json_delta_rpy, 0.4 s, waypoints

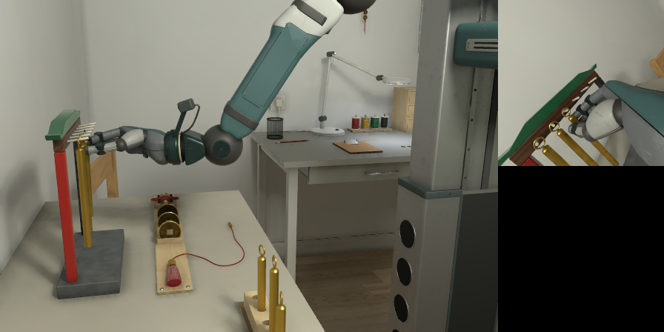R -75 -785 1029, 42 -90 -9, -91 -42 4, 7, tips 16 35 125, 21 58 126, 4 58 126. Base. Camera 817 -697 1217, -94 21 -25, 22 98 0

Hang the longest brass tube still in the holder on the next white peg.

{"arm": {"position": {"x": -1.3, "y": -2.0, "z": -1.1}, "rotation": {"roll": 0.0, "pitch": 0.0, "yaw": -0.1}, "grip": 0.00, "thumb": {"thumb_x": 0.6, "thumb_y": 9.7, "thumb_z": -2.8}, "index": {"index_x": -0.6, "index_y": -5.3, "index_z": -2.1}, "middle": {"middle_x": -0.6, "middle_y": -3.3, "middle_z": -0.9}}}
